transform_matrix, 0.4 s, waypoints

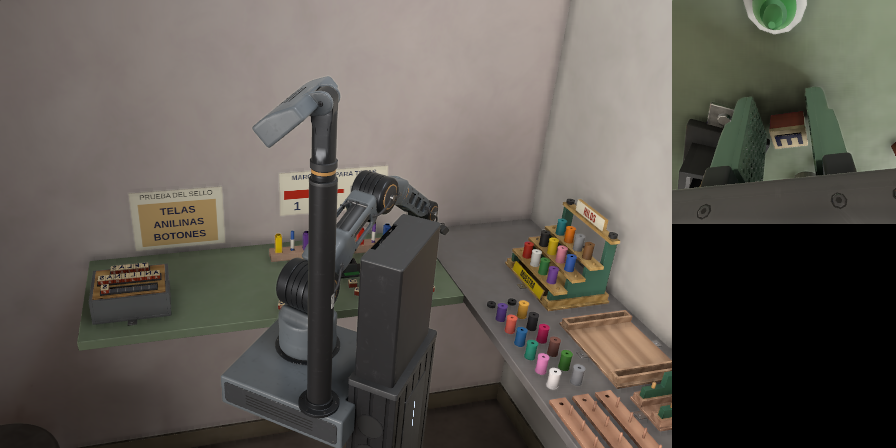R -12 -571 22, 1 1 -100, -96 29 -1, 31. Base. Camera -564 1139 1095, 39 -79 -47, -89 -45 3
matrix: -0.288 -0.958 0.008 -0.012 -0.958 0.288 0.005 -0.571 -0.007 -0.006 -1.000 0.022; gripper: 0.031
base: 0.000 0.000 0.000

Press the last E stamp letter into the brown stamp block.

matrix: -0.288 -0.958 0.008 -0.012 -0.958 0.288 0.003 -0.571 -0.006 -0.006 -1.000 0.021; gripper: 0.000
